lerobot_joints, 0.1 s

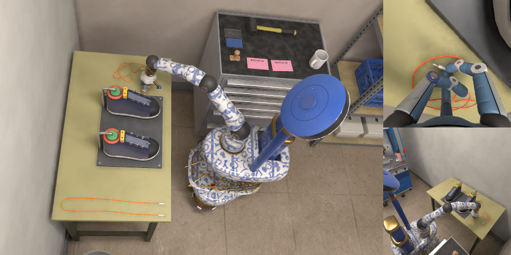R joints 33 45 7 63 -2 69 -41, 591 -274 2, 8 3 -100, 97 24 8, 13, tips 0 28 100, 8 1 135, -8 1 135. Torso joints 347. Base. Camera 627 930 1962, -14 -44 -89, -99 -2 17
{"j1.pos": 32.6, "j2.pos": 45.3, "j3.pos": 7.1, "j4.pos": 63.1, "j5.pos": -1.6, "j6.pos": 68.5, "j7.pos": -41.3, "grip.pos": 9, "thumb_x.pos": 0.0, "thumb_y.pos": 28.2, "thumb_z.pos": 100.2, "index_x.pos": 7.9, "index_y.pos": 1.0, "index_z.pos": 134.7, "middle_x.pos": -7.6, "middle_y.pos": 1.0, "middle_z.pos": 134.6, "t1.pos": 346.9, "forward.pos": 0.0, "left.pos": 0.0, "turn_left.pos": 0.0}

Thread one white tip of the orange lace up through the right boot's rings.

{"j1.pos": 32.3, "j2.pos": 44.7, "j3.pos": 6.9, "j4.pos": 62.7, "j5.pos": -1.5, "j6.pos": 69.4, "j7.pos": -40.2, "grip.pos": 0, "thumb_x.pos": 0.0, "thumb_y.pos": 28.1, "thumb_z.pos": 100.2, "index_x.pos": -2.8, "index_y.pos": 0.1, "index_z.pos": 129.0, "middle_x.pos": 3.3, "middle_y.pos": -0.1, "middle_z.pos": 128.5, "t1.pos": 346.9, "forward.pos": 0.0, "left.pos": 0.0, "turn_left.pos": 0.0}
